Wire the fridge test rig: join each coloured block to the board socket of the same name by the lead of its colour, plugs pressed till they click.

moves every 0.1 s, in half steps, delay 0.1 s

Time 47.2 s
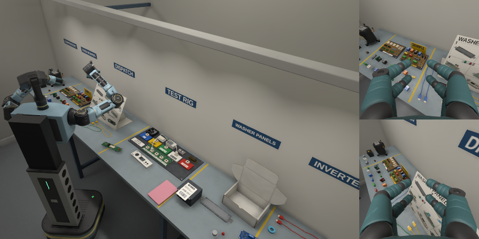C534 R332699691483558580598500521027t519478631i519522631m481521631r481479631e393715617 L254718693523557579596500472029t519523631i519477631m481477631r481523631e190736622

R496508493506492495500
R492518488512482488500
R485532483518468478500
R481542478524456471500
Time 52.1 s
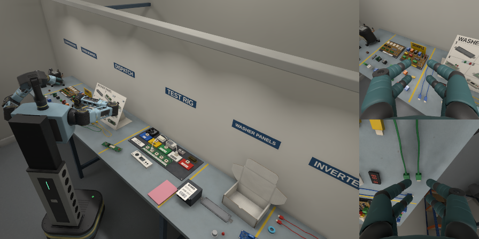C534 R291783656465593514462500407027t519478631i519522631m481521631r481479631e382737622 L255718693523557579596500472029t519523631i519477631m481477631r481523631e190736622

R498522501506500513500t500510497i500484495m500483494r500516495
R496538502511498522500t500503499i500495499m500493498r500506499
R494548501511498528500t500513496i500481493m500481493r500518493
R492550502512498530500t500497502i500506503m500507503r500494503
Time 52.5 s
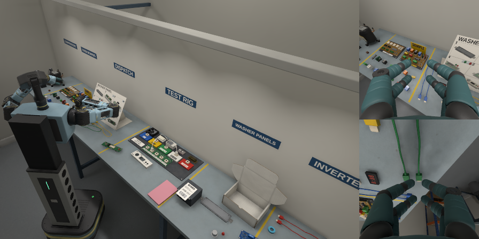C534 R290786656459590517462500407013t519484629i519513629m481511628r481488629e383739621 L254718693523557579596500472029t519523631i519477631m481477631r481523631e190736622

R490548503511498526500i500507503r500493503
R488542503511498522500
R486538503509498518500
R487530504506500513500
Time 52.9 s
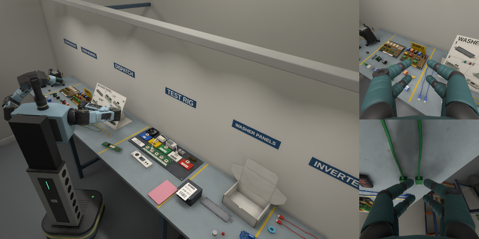C534 R288793657447582521464500407019t519482631i519517631m481517631r481483631e387745616 L255718693523557579596500472029t519523631i519477631m481477631r481523631e190736622

R488522503504500509500
Rr500499500
hold
hold
